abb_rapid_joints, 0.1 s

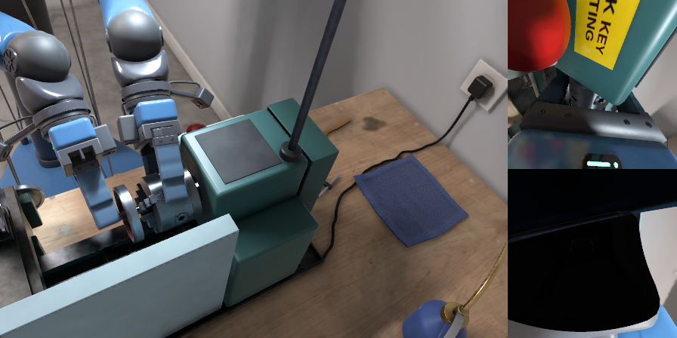R joints -23 26 74 -24 -45 -61, 745 -8 199, 86 4 -51, 51 -1 86, 22. L joints -12 23 81 -3 -49 -81, 744 77 199, 82 -14 -56, 57 0 82, 81. Torso joints 818. Camera 1053 -46 682, -48 41 -78, 50 85 14
T_ROB_R: MoveAbsJ [-22.6,26.4,74.3,-24.0,-45.5,-60.6], vmax, fine, tool0;
T_ROB_R: g_MoveTo 22.0;
T_ROB_L: MoveAbsJ [-12.4,23.4,81.3,-2.8,-48.8,-81.0], vmax, fine, tool0;
T_ROB_L: g_MoveTo 81.3;
Set_torso [818.5];

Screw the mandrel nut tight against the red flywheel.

T_ROB_R: MoveAbsJ [-24.1,23.1,71.2,-44.6,-31.5,-41.9], vmax, fine, tool0;
T_ROB_L: MoveAbsJ [-12.4,23.4,81.2,-2.7,-48.8,-81.1], vmax, fine, tool0;
T_ROB_L: g_MoveTo 71.8;
